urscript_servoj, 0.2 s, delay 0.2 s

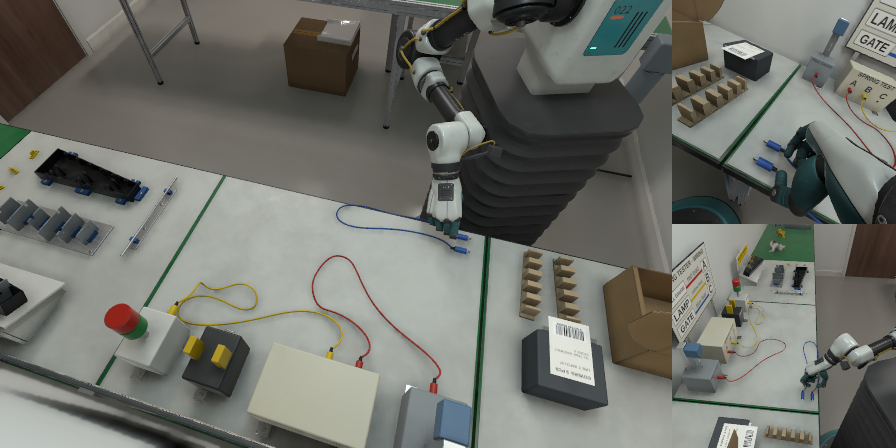R joints -46 19 138 5 -50 40, 235 -244 839, 9 30 -95, 95 -30 0, 10, tips 18 29 106, 17 65 108, 7 44 74, -10 40 66, -22 39 59. Torso joints 390. Base. Camera 704 -566 1587, -55 3 -83, 6 100 0
servoj([-0.8039, 0.3250, 2.4032, 0.0866, -0.8652, 0.7008])
rq_move(228)
set_thumb([0.018, 0.029, 0.106])
set_index([0.017, 0.065, 0.108])
set_middle([0.007, 0.044, 0.074])
set_ring([-0.010, 0.040, 0.066])
set_little([-0.022, 0.039, 0.059])
set_torso([0.390])
set_base([0.000, 0.000, 0.0000])

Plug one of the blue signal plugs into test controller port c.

servoj([-0.7928, 0.3209, 2.3970, 0.0905, -0.8703, 0.6946])
rq_move(227)
set_thumb([0.018, 0.029, 0.107])
set_middle([0.007, 0.044, 0.073])
set_little([-0.021, 0.040, 0.059])
set_base([0.000, 0.000, -0.0002])
